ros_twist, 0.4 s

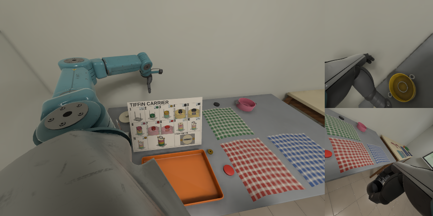R 425 -241 202, 0 0 -100, 100 0 0, 37, tips 16 19 124, 21 71 126, 5 70 125. L 403 647 234, -6 -8 -99, -50 -86 10, 96, tips 16 36 106, 21 -130 107, 4 -131 108. Base. Head 55 42. Camera 102 68 631, 43 61 -67, 82 -57 0

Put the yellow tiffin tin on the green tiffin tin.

right_twist: {linear: {x: 0.000, y: 0.000, z: 0.000}, angular: {x: 0.00, y: 0.00, z: 0.00}}
right_gripper: {position: 0.022}
right_thumb: {thumb_x: 0.000, thumb_y: 0.000, thumb_z: 0.000}
right_index: {index_x: 0.000, index_y: 0.000, index_z: 0.000}
right_middle: {middle_x: 0.000, middle_y: 0.000, middle_z: 0.000}
left_twist: {linear: {x: -0.003, y: 0.000, z: -0.142}, angular: {x: 0.04, y: -0.03, z: 0.02}}
left_gripper: {position: 0.096}
left_thumb: {thumb_x: 0.000, thumb_y: 0.000, thumb_z: 0.000}
left_index: {index_x: 0.000, index_y: 0.000, index_z: 0.000}
left_middle: {middle_x: 0.000, middle_y: 0.000, middle_z: 0.000}
cmd_vel: {linear: {x: 0.000, y: 0.000}, angular: {z: 0.000}}
head: {pan: 0.00, tilt: 0.00}
